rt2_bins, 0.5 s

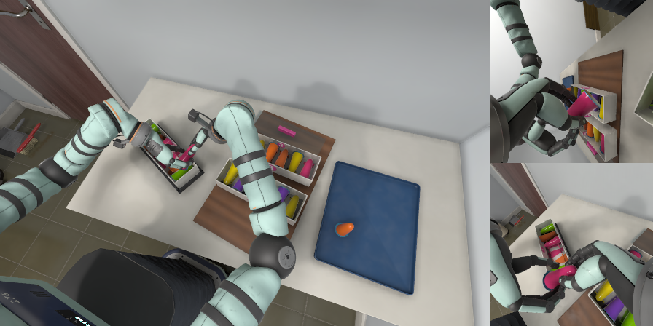R 513 -5 214, -68 45 -59, 74 41 -54, 18, tips 13 25 104, 17 55 105, 3 55 105. L 489 9 202, 52 -30 -80, 50 86 0, 29, tips 13 -18 105, 18 -60 106, 4 -60 105. Base. Camera 317 -292 760, 36 22 -91, 43 -90 -5

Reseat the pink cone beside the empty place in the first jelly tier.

0 128 128 128 128 128 128 247 128 128 128 128 128 128 128 128 128 121 131 137 128 128 128 135 128 130 128 127 126 128 128 124 128 128 128 128
